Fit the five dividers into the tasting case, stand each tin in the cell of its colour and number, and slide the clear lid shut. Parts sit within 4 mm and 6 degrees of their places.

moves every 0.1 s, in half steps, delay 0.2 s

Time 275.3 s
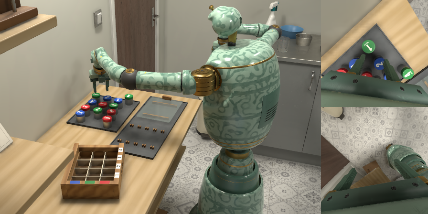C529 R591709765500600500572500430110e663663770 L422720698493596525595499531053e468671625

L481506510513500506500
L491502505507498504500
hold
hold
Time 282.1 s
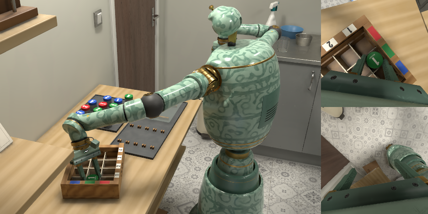C529 R591709765500600500572500430110e663664770 L436730526526591468422500437048e492664553

L501460498
L499454504502504501505
L490458531503524503500
L480468559504548501500
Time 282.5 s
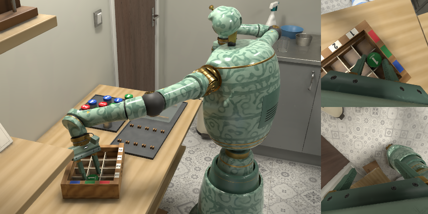C529 R591709765500600500572500430110e663664770 L436724526526591468422500437048e493661553

L471486585507570501500
L465500604510582503500
L463506613512588502500
L464508616513590497500e494520501
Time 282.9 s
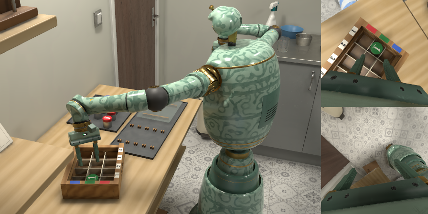C529 R591709765500600500572500430110e663664770 L432718539513593464406500467053e496655551

L464508616514590496500e485532506
L465506617512590495500
L468506617511590493500
L467506618509590492500
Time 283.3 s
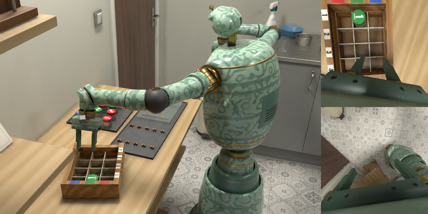C529 R591709765500600500572500430110e663664770 L424719564490595472406501534053e496658551

L470506618508590491500
L471506616506590489500
L471504616506588489500
L472504618503590490500
